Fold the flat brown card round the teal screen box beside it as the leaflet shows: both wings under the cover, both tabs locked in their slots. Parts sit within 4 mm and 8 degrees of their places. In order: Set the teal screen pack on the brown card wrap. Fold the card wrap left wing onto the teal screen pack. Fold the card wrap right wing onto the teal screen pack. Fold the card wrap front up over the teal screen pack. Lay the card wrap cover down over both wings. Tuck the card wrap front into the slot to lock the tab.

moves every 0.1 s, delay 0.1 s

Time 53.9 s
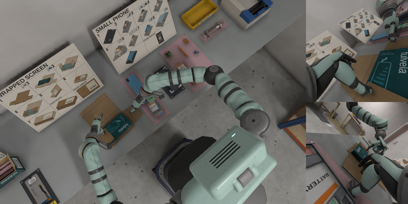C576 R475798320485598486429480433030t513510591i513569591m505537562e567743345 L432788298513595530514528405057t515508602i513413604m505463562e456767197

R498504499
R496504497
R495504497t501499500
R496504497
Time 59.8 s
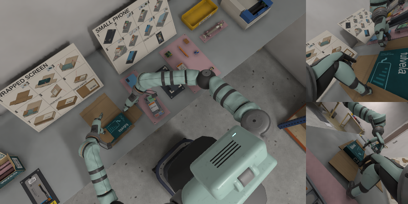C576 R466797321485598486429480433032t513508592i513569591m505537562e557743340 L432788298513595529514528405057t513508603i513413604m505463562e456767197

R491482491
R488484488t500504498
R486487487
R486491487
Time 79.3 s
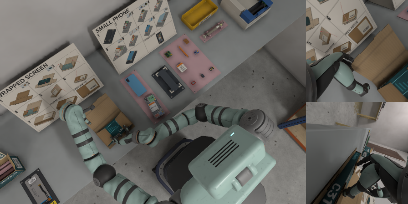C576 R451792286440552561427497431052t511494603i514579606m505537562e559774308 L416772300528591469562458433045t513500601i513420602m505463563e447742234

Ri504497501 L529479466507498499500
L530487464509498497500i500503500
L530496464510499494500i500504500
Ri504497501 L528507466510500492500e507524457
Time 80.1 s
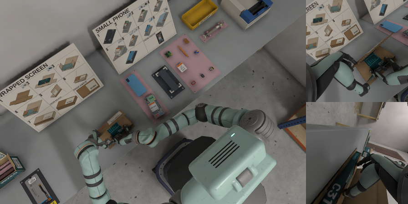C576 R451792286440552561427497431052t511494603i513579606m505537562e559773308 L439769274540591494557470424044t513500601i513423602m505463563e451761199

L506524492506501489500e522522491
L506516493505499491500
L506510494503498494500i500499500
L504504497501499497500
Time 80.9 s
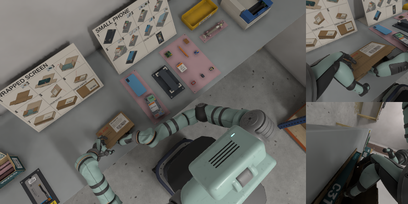C576 R451792286440552561427497431052t510494603i513580606m505537562e558774308 L444780270556583505551469420045t513500601i513421601m505463563e462772193

R503496499500501499500 L502500499i500501501
R507496493t506500500i504497501 L503501499
R513498486t505500500 L503502498
R518501481498500499500 L505507497
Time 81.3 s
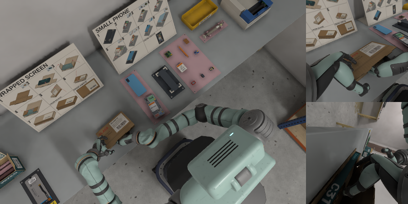C576 R452791285441552562427498432051t514494603i515578606m505537562e559774307 L444781270556582505551469420045t513500601i513422602m505463563e462772192

R521504480496500497500t502499500 L505511496
R520501480496500496500t497497501i497509499 L504511497
R519497481495500495500t496497501i496511498 L504511498
R518492491494500493500t496497500i496510497 L503509499e509506503
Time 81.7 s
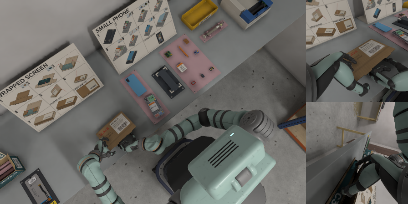C576 R460792276443557559427498432053t517493603i517579607m505537562e564779302 L445785269556582505551469420045t513500601i513421602m505463563e465774191

R516488503492500490500 L502507499
R510487513487500486500e492492513 L502504500
R504488516484500485500e485485524 L502503500
R502492511490500491500e489488518
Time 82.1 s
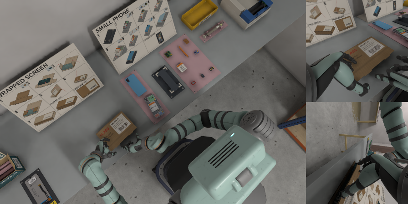C576 R467789276453573550427500432059t513490603i513586605m505537562e564778303 L445787268556583505552470420045t513500601i513421602m505463563e468776191

R501496503497500497500
Li499500500
hold
Li499500500
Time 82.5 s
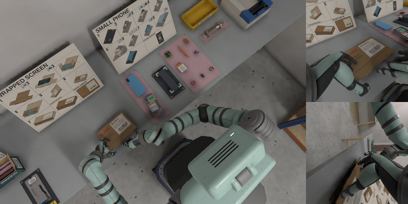C576 R467787278460581543427500432059t513490603i513586605m505537562e561775308 L445788268556583505552470420044t513500601i513422602m505463563e468776191

hold
Li498500500
R502498500
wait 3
Ri500503499 Li498499501
Ri501503499m500500507
Ri503503499m499508525
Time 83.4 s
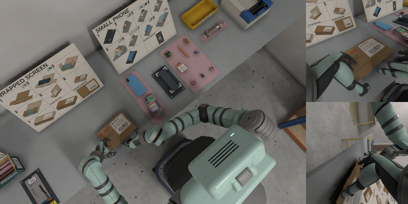C576 R468787278460581543427500432059t513490603i513586605m505537562e561775308 L445788268556583505552470420045t513500601i513422602m505463563e468776191

Ri504502499m498531539
Rm498550534
Ri502503499m499539519 Li498499500
Rm500528504
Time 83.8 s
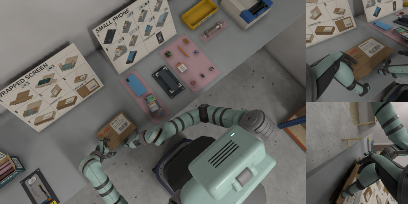C576 R468787278460581543427500432071t513490603i517586605m504562601e561775308 L445788268556583505552470420045t513500601i513422602m505463563e468776191

hold
hold
Li498498499
hold
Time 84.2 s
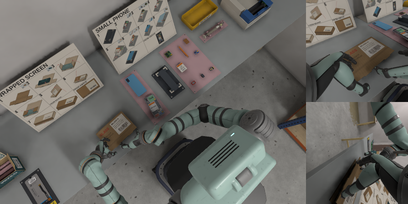C576 R468787278460581543427500432081t513490603i517586605m504589605e561775308 L445788268556583505552470420044t513500601i513422602m505463563e468776191

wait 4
Li498498501
hold
hold
hold
R498499507490494490500e488480528
R495499514481488481500e477457550
R493499517478492478500e476452544
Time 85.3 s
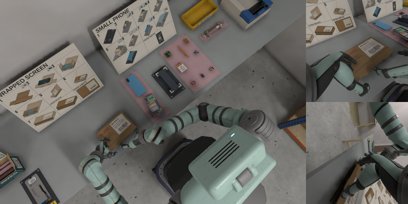C576 R467788279464585537429501429081t513490603i517586605m504589605e559772313 L445787268556583506552471420045t513500601i513421602m505463563e468777191

R493500515479498479500e478463523
R495501508485500484500 Li498497499
R497504503490500490500
R499505501495500495500
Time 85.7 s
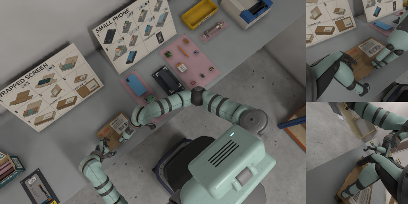C576 R465789284490599509434500424081t513490603i517586605m504589605e550757324 L445788269556583505552470420044t513500601i513422602m505463563e468776191

R501504501
Li498497500
R501502500
hold
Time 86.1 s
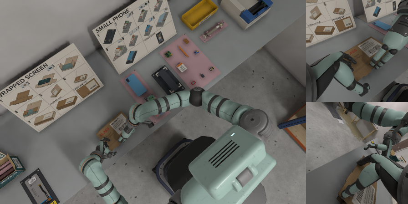C576 R465791284494600504435499424081t513490603i517586605m503590605e549756323 L445788268556583505552470420045t513500601i513421602m505463563e468776191

hold
L501495500t500501502i498496502
Rt500499500 L501490501498501499500t501507503i498492502
L499490507498505502500t502510502i500492501
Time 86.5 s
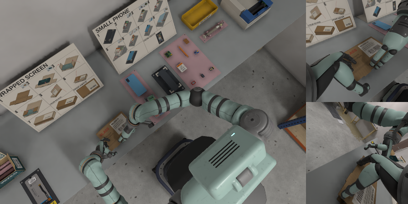C576 R465791284494600504434499424081t513490603i517586605m503590605e549757323 L445787268556583505552470420046t513500601i511419602m505463563e468776191

Rm500500501 L498493515498510505500t501507501i502494500
L497495523497515507500t499504499
L496496530495519509500i502500501e485487539
L495496533495521511500i501501501e487485544
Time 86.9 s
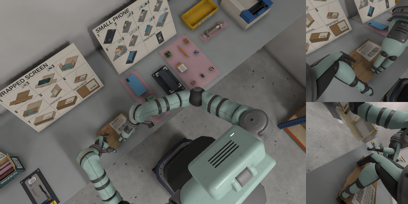C576 R465791284494600504434499424081t513489603i517586605m504589605e549757323 L444785274551586494541470414060t514509604i512410603m505463563e461772198

L495495534495522511500e490483544
R501501500 L496496532495521511500t500501500
L498499530496519510500
L503506525496514507500
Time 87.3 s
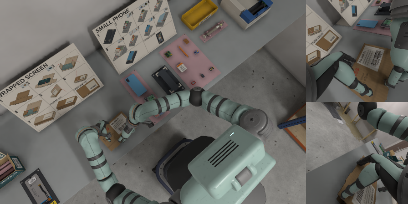C576 R465791284494600504435499424081t513489603i517586605m504590605e549757323 L440784288531591472516466407060t513510603i513411604m505463563e456764217

R501502500 L507513518496508504500
R501505500 L508515507499503502500
R501508500 L508512498502500501500
R500510500t500501500m499500501 L506507494503500501500
